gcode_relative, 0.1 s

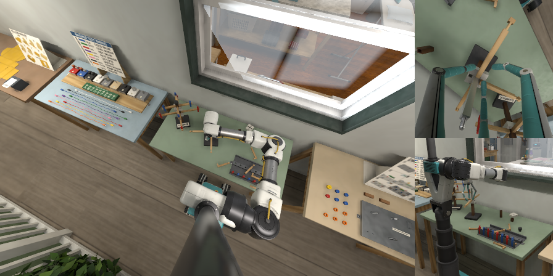R 440 164 200, 8 2 -100, -35 93 -1, 46, tips 0 -29 199, 25 15 199, -26 15 200. Base. Camera 38 20 1179, 35 15 -92, 39 -92 0

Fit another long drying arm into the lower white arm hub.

G91 G1 X0.1 Y0.2 Z-5.1 A0.0 B0.0 C0.0 S46.1
